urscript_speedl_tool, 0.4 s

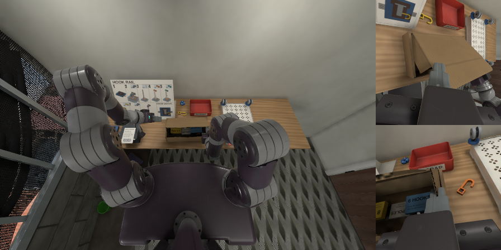R 130 786 422, -2 44 90, 100 3 1, 2. L -166 669 422, 60 70 39, 80 -55 -23, 0. Base. Head 0 60. Camera 904, 0 87 50, 100 0 0

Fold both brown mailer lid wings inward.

speedl(in_tool([0.000, 0.001, 0.000, 0.00, 0.00, 0.00]), a=5) # right
rq_move(255) # right
speedl(in_tool([-0.017, 0.188, 0.119, -0.08, -0.10, -0.02]), a=5) # left
rq_move(255) # left
set_base([0.000, 0.000, 0.000])
set_head([0.00, 0.00])
